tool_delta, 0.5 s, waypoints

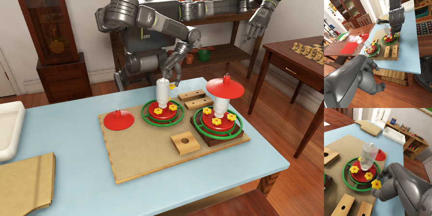R 46 499 813, 9 96 -25, -94 0 -34, 16, tips 15 25 124, 15 68 125, 6 45 62, -10 43 56, -22 42 51. L 393 353 978, -15 98 10, 55 0 83, 26, tips 15 -18 124, 15 -76 126, 6 -44 74, -10 -40 66, -21 -39 59. Base. Camera 1405, 1 61 79, 100 -1 0

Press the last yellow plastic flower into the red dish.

R508584511512499455485t502522494i503478493m500500500r499501500l500500500 L500500500500500500501t500500500i500500500m500500500r500501499l500500500 B500500500
